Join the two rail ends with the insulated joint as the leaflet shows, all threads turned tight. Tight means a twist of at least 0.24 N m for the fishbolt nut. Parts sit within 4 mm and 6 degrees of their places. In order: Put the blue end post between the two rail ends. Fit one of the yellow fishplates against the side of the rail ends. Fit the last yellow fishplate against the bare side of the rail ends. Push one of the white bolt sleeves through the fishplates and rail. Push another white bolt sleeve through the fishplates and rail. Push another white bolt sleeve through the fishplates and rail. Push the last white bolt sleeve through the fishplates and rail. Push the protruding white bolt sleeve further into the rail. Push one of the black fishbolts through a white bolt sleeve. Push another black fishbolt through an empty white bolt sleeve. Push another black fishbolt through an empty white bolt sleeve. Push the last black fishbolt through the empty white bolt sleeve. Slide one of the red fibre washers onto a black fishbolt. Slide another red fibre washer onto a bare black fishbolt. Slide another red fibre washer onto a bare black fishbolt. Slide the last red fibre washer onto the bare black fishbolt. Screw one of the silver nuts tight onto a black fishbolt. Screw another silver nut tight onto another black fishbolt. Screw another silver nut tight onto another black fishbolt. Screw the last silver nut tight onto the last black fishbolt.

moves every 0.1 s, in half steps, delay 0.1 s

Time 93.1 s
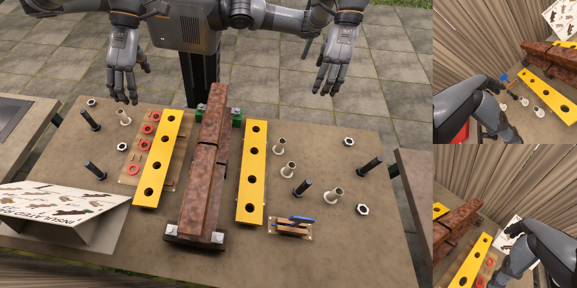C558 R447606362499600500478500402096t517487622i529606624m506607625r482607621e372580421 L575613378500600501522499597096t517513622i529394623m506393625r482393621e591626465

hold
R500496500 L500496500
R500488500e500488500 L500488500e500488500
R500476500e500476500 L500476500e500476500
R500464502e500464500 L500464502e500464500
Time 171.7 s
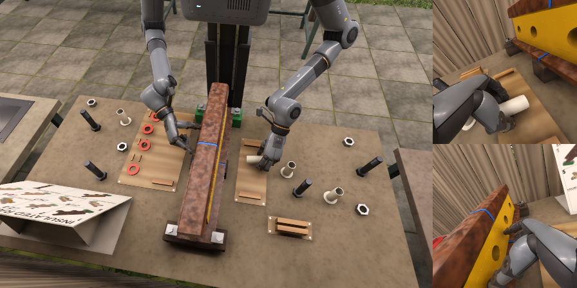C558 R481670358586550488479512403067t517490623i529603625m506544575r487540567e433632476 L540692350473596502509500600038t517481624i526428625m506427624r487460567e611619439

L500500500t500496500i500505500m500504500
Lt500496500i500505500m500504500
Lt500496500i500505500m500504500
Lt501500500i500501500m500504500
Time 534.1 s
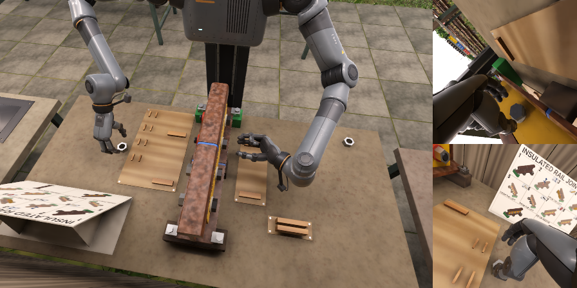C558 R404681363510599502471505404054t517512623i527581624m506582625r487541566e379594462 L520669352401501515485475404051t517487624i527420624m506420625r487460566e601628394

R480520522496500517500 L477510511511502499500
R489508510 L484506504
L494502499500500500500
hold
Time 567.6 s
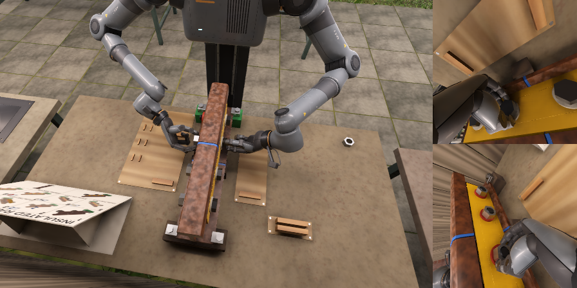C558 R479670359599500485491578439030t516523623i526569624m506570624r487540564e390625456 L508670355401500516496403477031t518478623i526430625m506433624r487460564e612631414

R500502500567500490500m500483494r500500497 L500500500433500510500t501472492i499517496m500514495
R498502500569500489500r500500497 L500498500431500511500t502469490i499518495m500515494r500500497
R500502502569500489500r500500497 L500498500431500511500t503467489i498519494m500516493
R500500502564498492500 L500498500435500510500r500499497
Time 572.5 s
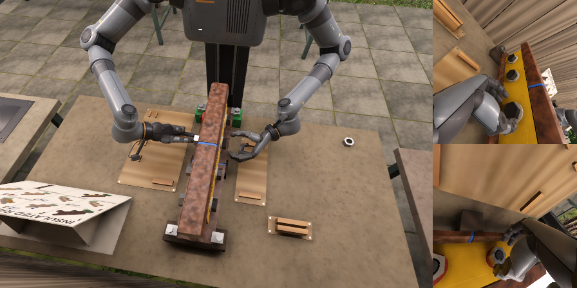C558 R473671360599500485510577563051t517513623i527580624m506580624r487540566e392622432 L514669354401500515513457589050t517487624i527420625m506420625r487460567e614635440

hold
hold
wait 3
R501500502
hold
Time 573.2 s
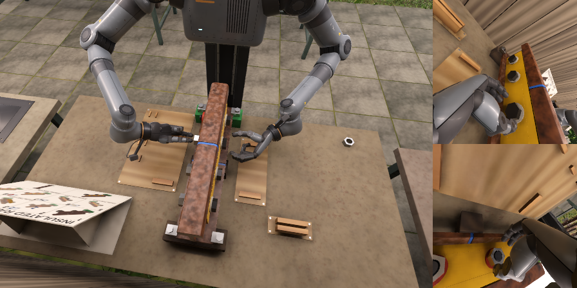C558 R472671360599500485510577563051t517513623i527580624m506580624r487540566e392622432 L515669354401500515514457589050t517487624i527420625m506420625r487460567e614634441

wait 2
L500502500
Re501492496 Le499494498
R500502500e503486495 Le492488498
Re507482496 Le487486503
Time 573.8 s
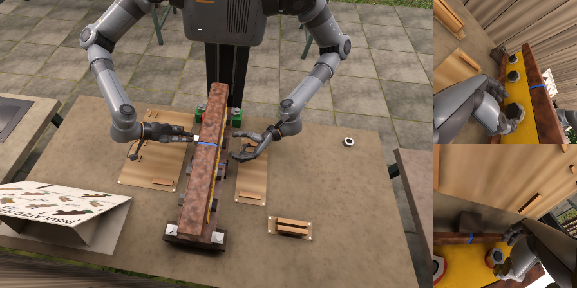C558 R472671360599499485510577563051t517513623i527580624m506580624r487540566e392621432 L515670354401500515514457589050t517487624i527420625m506420625r487460567e614634440

Re511482497 Le483486504
R500500500e511478497 Le481482503
Re512476495 Le479480503
R500500500e514478495 Le479482503
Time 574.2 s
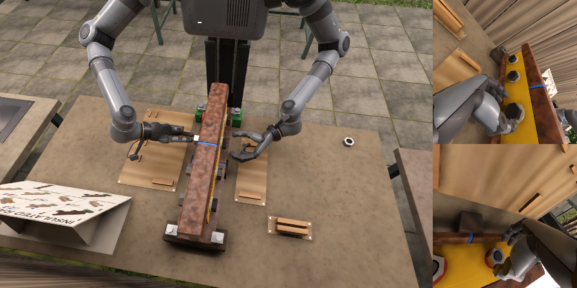C558 R472671360599499486510577563051t517513623i527580624m506580624r487540566e394617432 L515669354401500515514457589050t517487624i527420625m506420625r487460567e610631441

Re511482497 Le483484502
R500500500e509484498 Le487486501
Re505488497 L502498500
hold
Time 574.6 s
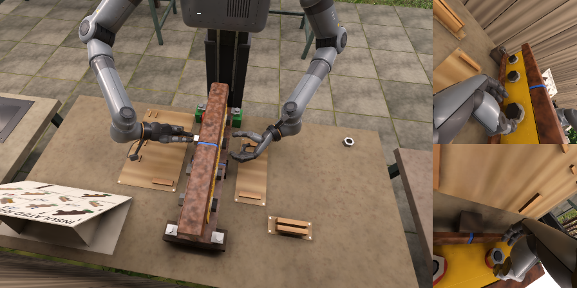C558 R472671360599499486510577563051t517513623i527580624m506580624r487540566e396613431 L515670354401500515514457589050t517487624i527420625m506420625r487460567e606627442

L500500500
R500498500
hold
hold
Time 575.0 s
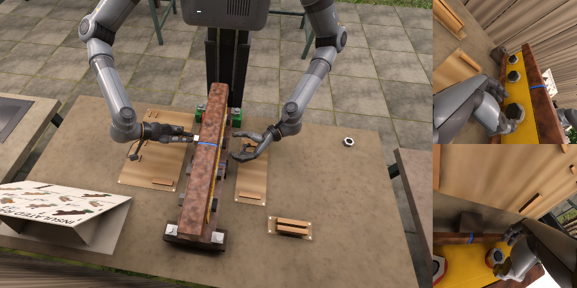C558 R472671360599500486509577563051t517513623i527580624m506580624r487540566e396612430 L515670354401500515514457589050t517487624i527420625m506420625r487460567e606627442

R492494500497496503500t500498500i500503500m500502500 L512498503t499501500i500498500m500498500
R482488499492490508500t500497500i500504500m500504500 L528496505499502498500
R464478497483482516500 L556494508496504493500
R450472495475474525500 L580490510495504488500t500501500
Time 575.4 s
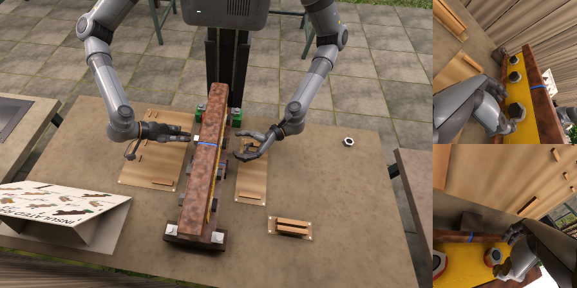C558 R470669360600503491503580559055t517511623i527582624m506583624r487540566e395611430 L519669354401502516514458590052t517487624i527419625m506419624r487460567e607626443

R437462494470466529500 L597490515495504488500
R431458495467460533500 L604488514493504488500
R429456494464458536500 L608488515493506486500
R433458495462458536500 L610490516492506483500
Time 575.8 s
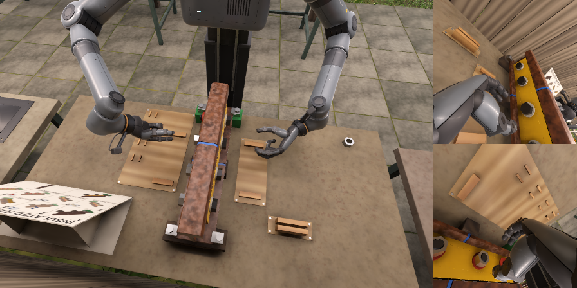C558 R455662360596526513471589536057t517510623i527583624m506584624r487540566e390601428 L540667357402512518512461591053t517488624i527418625m506418624r487460567e614619449

R439460495462458536500 L610492516490506483500e526460521
R446464494462458536500 L611494516490508481500
R454466493462458536500 L612498514489510477500
R463470493462458538500 L611500516487510472500
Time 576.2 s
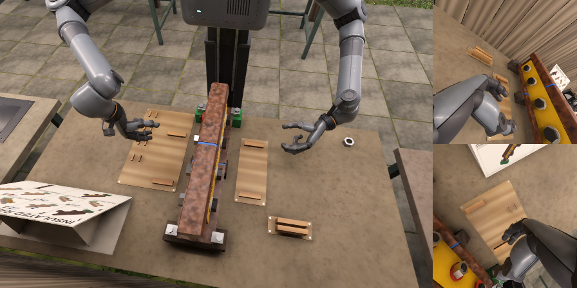C558 R441654359575559530440580492057t517510623i527583624m506584624r487540566e384588430 L567667361407530522512466593053t517488624i527418625m506418624r487460567e620608455

R469472492462458538500 L610504516484510467500
R473474493462456538500 L610508516482512465500
R477478494464458536500 L608512515481514462500e517466506
R483482494464458536500 L605516516478516455500
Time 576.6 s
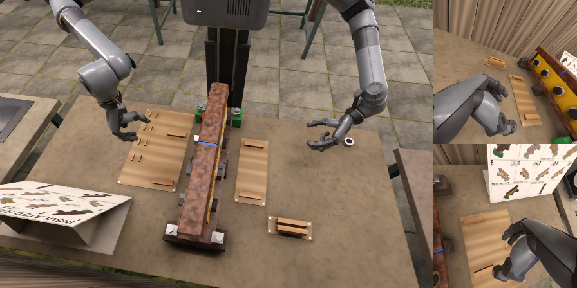C558 R433649357545585529431553451057t517510623i527583624m506584624r487540566e381582433 L591669365420556524512476596053t517488624i527418625m506418624r487460567e624601457

R487484493462458536500 L601520516477516451500
R491486494462458536500 L599524515476518448500
R495490495464462534500 L597526516474518448500
R497492495467464531500 L595528518474518448500
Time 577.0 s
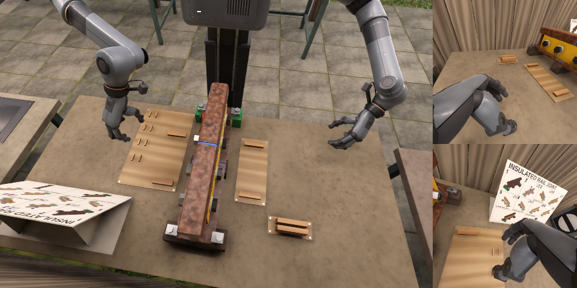C558 R430647355517597515439522424057t517510623i527583624m506584624r487540566e380580437 L611674368446581521517486598053t517488624i527418625m506418624r487460567e625597459

R497494495476472523500 L593530517475518446500e498484524
R499496498484482514500 L591530517474518448500e496488524
R499498498492492506500 L581526514476514455500
L565522512483512463500
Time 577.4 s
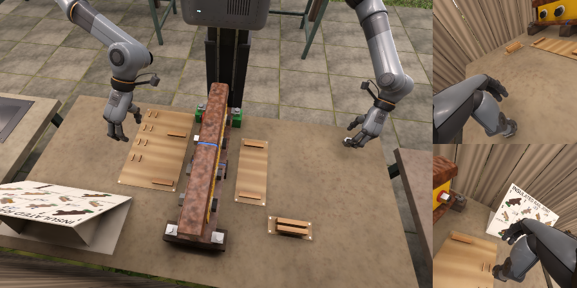C558 R429646354500600501453501412057t517510623i527583624m506584624r487540566e379579441 L632681371482598508527497596053t517488624i527418625m506418624r487460567e625595464

L545516509488508474500
L526510504492504483500
L512504503
hold
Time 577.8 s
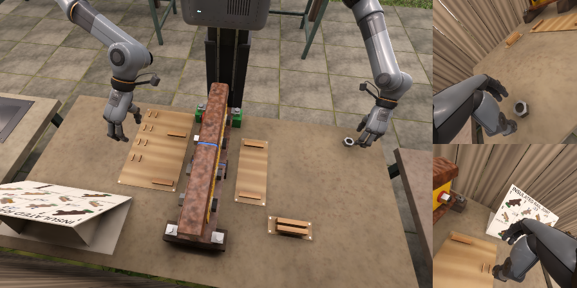C558 R429646354501600500453501412057t517510623i527583624m506584624r487540566e379579441 L642684372500600500531500595053t517488624i527418625m506418624r487460567e623596467

hold
hold
L495510497500502500500t500495500i500505500m500505500
L487524495
L480536497t500495500i500505500m500505500
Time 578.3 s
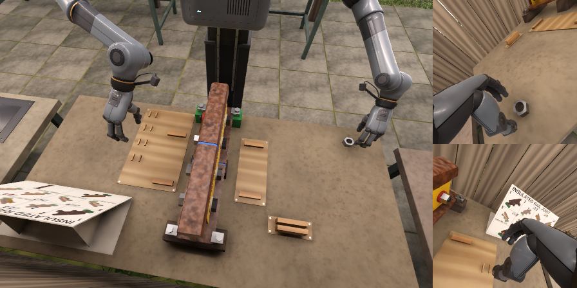C558 R429646354501600500453501412057t517510623i527583624m506584624r487540566e379579441 L641686372500600500532500595050t517486624i527420625m506420625r487460567e623597467

L478542498t500496500i500505500m500505500
L481540503t500496500i500505500m500505500
L486530505t500496500i500505500m500505500
L493516504t500499500i500505500m500505500
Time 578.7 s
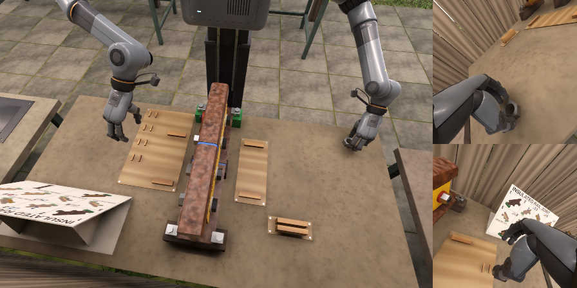C558 R429646354501600500453501412057t517510623i527583624m506584624r487540566e379579441 L637693372500600500532500595040t517482624i526426625m506426624r487460567e622600466

Lt500502500i500505500m500505500
Li500505500m500505500
Li499505500m500499500
Li499505500m500498500
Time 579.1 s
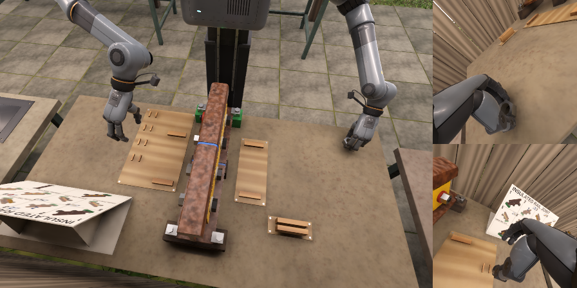C558 R429646354501600500453501412057t517510623i527583624m506584624r487540566e379579441 L636695372500600500532500595035t517483624i525431625m506431625r487460567e621601465

L500498500t501492499i500502499m500503499
L500490500t502479496i499507498m500510497r500500498
L500480500t503468491i499513495m500515494r500500497
L500468500t503467490i499516495m500515494
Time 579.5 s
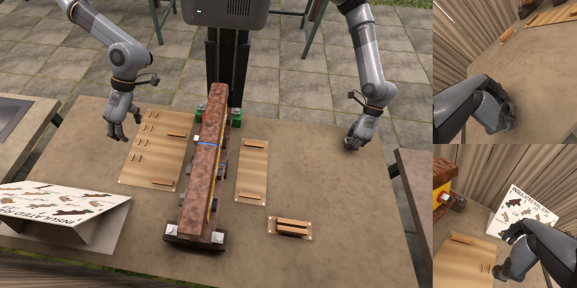C558 R429646354501600500453501412057t517510623i527583624m506584624r487540566e379579441 L636695372500600500532500595032t517481624i525433625m506432624r487460566e621601466

L500460500500502498500t503467490i499518494m500516494r500500497
L500462500t503468490r500500497
L500474500500500500500
L500488500r500500497
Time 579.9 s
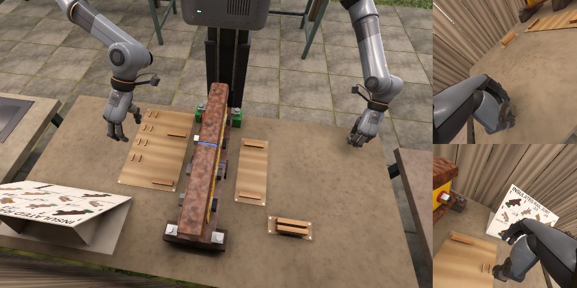C558 R429646354501600500453501412057t517510623i527583624m506584624r487540566e379579441 L636687372501600500533499594030t516480623i525433625m506433624r487460562e622596468

L500496500
hold
Lr500499498
L498498500
L489494495e504492499
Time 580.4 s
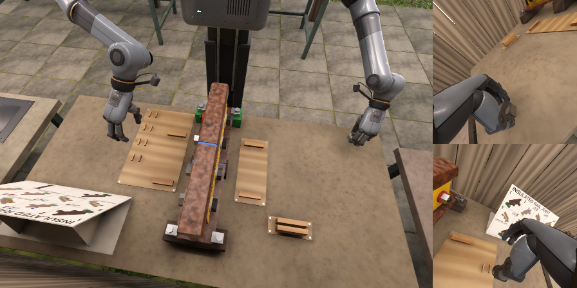C558 R429646354501600500453501412057t517510623i527583624m506584624r487540566e379579441 L636686372500600500532500595030t516480623i525433625m506433624r487460559e622596469

L476490488r500499498e507488498
L455480476500502500500e505492495
L435470465
L418462456498502500500
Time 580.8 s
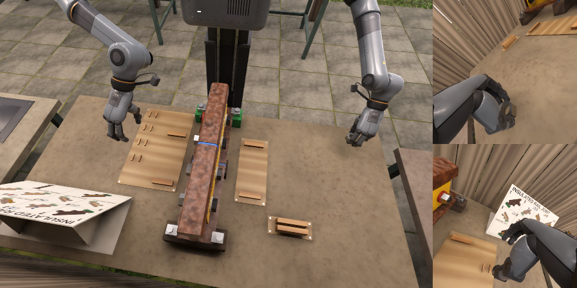C558 R430646354501600500453501412057t517510623i527583624m506584624r487540566e379579441 L630683369500600500533500594030t516480623i525433625m506433624r487458557e623594468

L410460454498504500500
L409458452
L409460452500502500500
L410460450500504500500
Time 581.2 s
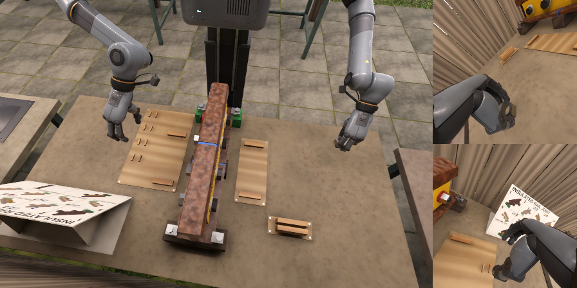C558 R429646354501600500453501412057t517510623i527583624m506584624r487540566e379579441 L613675360501600500535500594030t516480623i525433625m506433624r487458557e623597465

L409460452
L409460452498502500500
L409460452498502500500
L409458454500504500500
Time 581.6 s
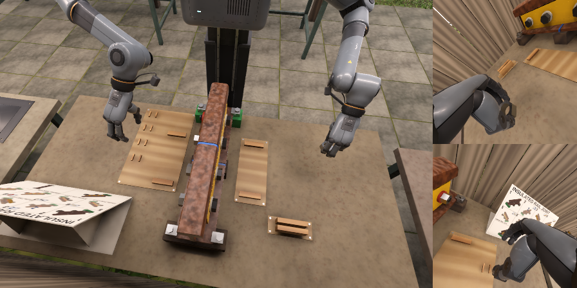C558 R429646354501600500453501412057t517510623i527583624m506584624r487540566e379579441 L594667349501600499537500593030t516479623i525433625m506433624r487458557e622604457

L408460456500504500500
L407462460
L404462463498504501500
L402462465
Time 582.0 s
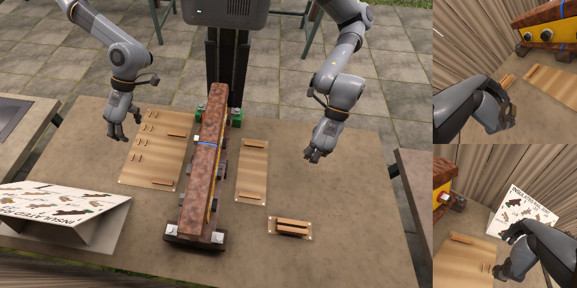C558 R429646354501600500453501412057t517510623i527583624m506584624r487540566e379579441 L571658339502600499539500592030t516479623i525433625m506433624r487458557e620613439

L401462468500504500500
L398464472500504500500
L397466474
L396466478498504500500
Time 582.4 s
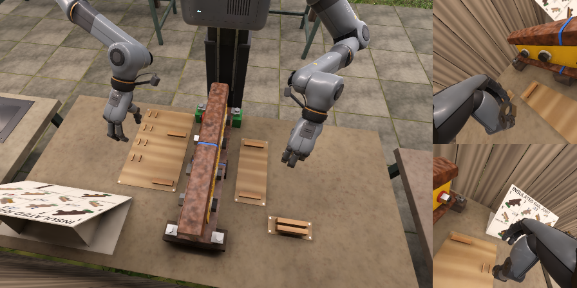C558 R429646354501600500453501412057t517510623i527583624m506584624r487540566e379579441 L552651333502600499541500591030t516479623i525433625m506433624r487458557e615617426

L398468480
L397468484500504500500
L394470487
L393470489500504500500
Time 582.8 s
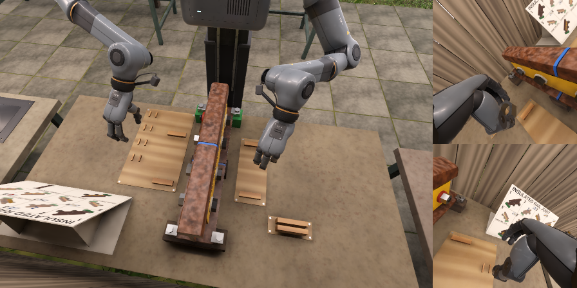C558 R429646354501600500453501412057t517510623i527583624m506584624r487540566e379579441 L530644328503600498544500590030t516479623i525433625m506433624r487458557e604621409

L393470489498504500500
L395470490498504501500
L397472492500504502500
L407474493500504500500
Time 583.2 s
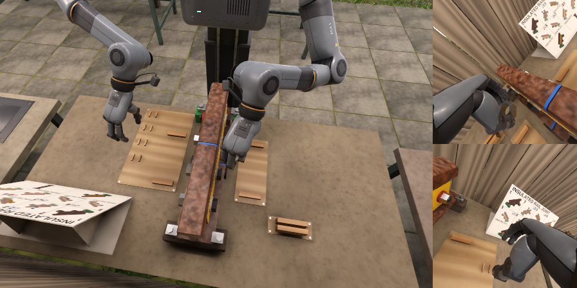C558 R429646354501600500453501412057t517510623i527583624m506584624r487540566e379579441 L505637326503600498546501589030t516479623i525433625m506433624r487458556e584622391

L421480494
L441494495
L462512496500502502500
L482530497
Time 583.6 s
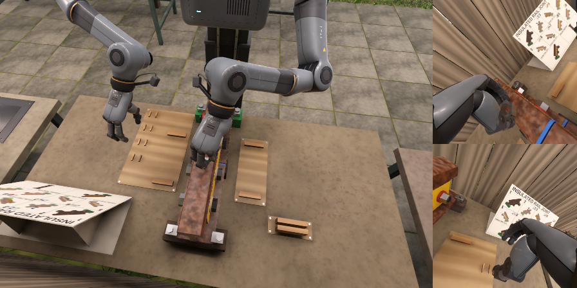C558 R429646354501600500453501412057t517510623i527583624m506584624r487540566e379579441 L489635324503600498548500588030t516479623i525433625m506433624r487458556e573621386

L496538499
L500534502
L502524500
L500510500
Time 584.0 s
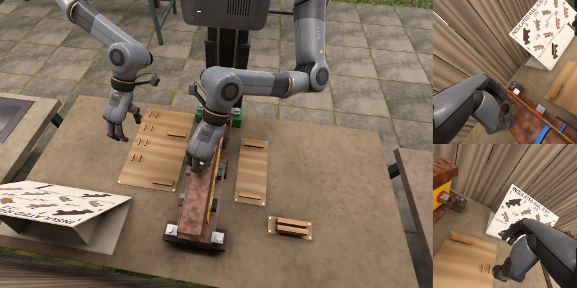C558 R429646354501600500453501412057t517510623i527583624m506584624r487540566e379579441 L488641324503600498548501588030t516479623i525433625m506433624r487458557e573622387

hold
hold
hold
L502502500
L500504500
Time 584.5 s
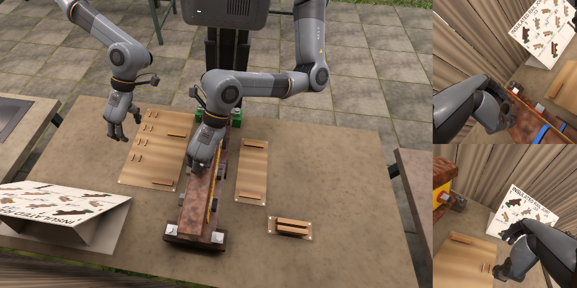C558 R429646354501600500453501412057t517510623i527583624m506584624r487540566e379579441 L488643324502600498548501588030t516479623i525433625m506433624r487458556e574623388

L500502500500500498500
hold
hold
hold
Lt502483497i499509498m500508498
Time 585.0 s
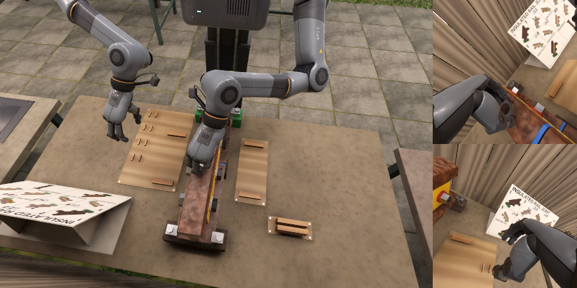C558 R429646354501600500453501412057t517510623i527583624m506584624r487540566e379579441 L488643324503600498548500588030t516480623i525433625m506433624r487458556e573623388

Lt499500500i500501500m500501500
Lt500501500i500499500m500499500
Lt500501500i500498500m500498500
Lt500501500i500498500m500498500
Lt500502500i500497500m500497500
Lt501506500i501491500m500492500r500501504
